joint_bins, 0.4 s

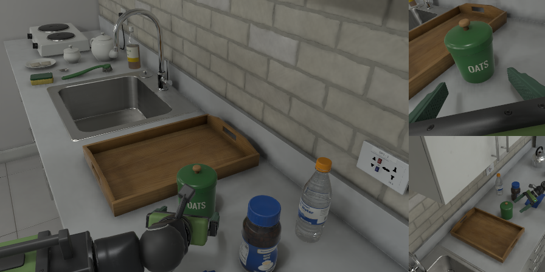R joints -34 33 55 -66 106, 486 527 72, -8 84 -53, 99 10 0, 110. Torso joints 587. Camera 662 -37 636, -21 83 -51, 97 25 1

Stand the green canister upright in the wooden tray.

128 128 130 128 127 255 120
